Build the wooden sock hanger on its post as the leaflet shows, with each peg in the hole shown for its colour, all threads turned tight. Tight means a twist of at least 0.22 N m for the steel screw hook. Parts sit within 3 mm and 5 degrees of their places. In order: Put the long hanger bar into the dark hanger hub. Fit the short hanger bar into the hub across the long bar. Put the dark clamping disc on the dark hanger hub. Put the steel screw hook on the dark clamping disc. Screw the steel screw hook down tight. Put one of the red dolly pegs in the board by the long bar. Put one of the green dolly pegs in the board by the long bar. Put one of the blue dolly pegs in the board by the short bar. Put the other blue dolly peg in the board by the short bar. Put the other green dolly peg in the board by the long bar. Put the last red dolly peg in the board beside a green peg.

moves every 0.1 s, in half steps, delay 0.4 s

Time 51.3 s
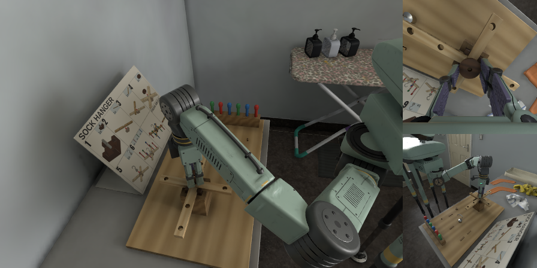C544 R483644358500600500527500404041e543613298

R500522500
hold
R500504500
hold
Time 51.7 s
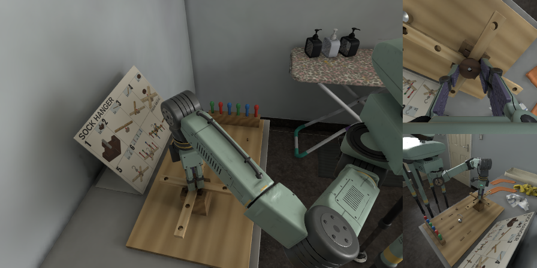C544 R483649358500600500527500404041e542615297

hold
R500502500502500500514
hold
hold
hold
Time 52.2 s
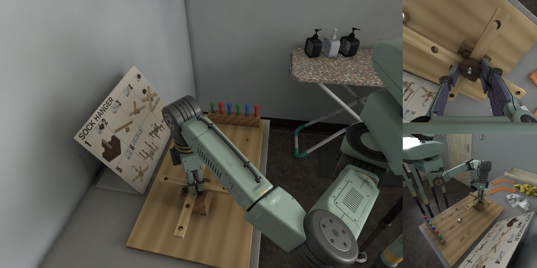C544 R483651358500600500527500404041e542617296

hold
hold
hold
hold
